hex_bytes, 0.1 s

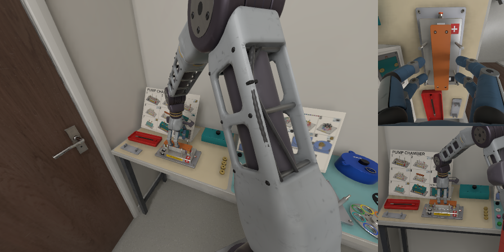R -61 437 534, 0 100 0, -36 0 -93, 56, tips 18 -37 146, 18 36 146, -18 36 146, -18 -36 146. Base. Head -18 33. Camera 541, 0 54 84, 100 0 0

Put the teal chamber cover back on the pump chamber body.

8477F37A08008008006478007D38008008308018008348018007C9801800800800800800
